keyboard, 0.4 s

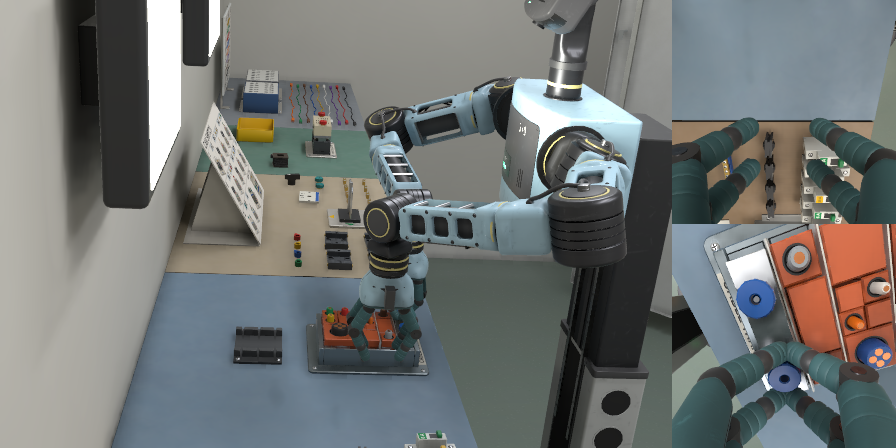R 178 767 1533, 0 100 0, -97 0 25, 0, tips 19 -3 130, 19 7 131, -19 5 130, -19 -2 129. L 113 669 1205, 0 100 0, 100 0 5, 37, tips 19 27 131, 19 -26 131, -19 -27 131, -19 26 131. Base. Camera 1722, 2 36 93, 100 -6 0

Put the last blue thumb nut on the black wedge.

R> e46
